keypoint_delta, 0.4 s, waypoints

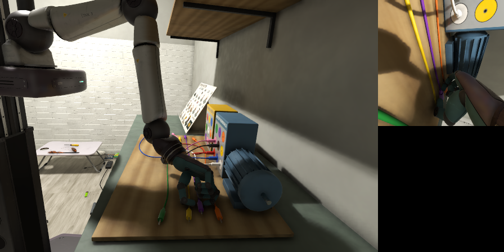R 45 320 417, 8 67 -74, 99 0 10, 9, tips 17 30 106, 18 64 108, 6 44 74, -10 40 66, -22 39 59. Base. Camera 1154, 2 26 97, 100 -6 0

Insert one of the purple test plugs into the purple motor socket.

R500501500507499500493499498t501505500i501495500m500499500r500501500l500500500 B500500500
